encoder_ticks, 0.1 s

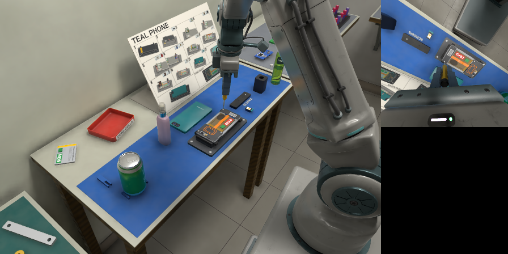R joints -8 31 -53 113 32 52 88, 436 -243 854, 0 1 -100, -51 86 1, 14. Torso joints 404. Base. Camera 120 431 1359, 41 -62 -67, -84 -55 0
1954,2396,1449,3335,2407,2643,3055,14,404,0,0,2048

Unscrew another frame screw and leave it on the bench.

1895,2440,1364,3336,2470,2673,3361,0,404,0,0,2048
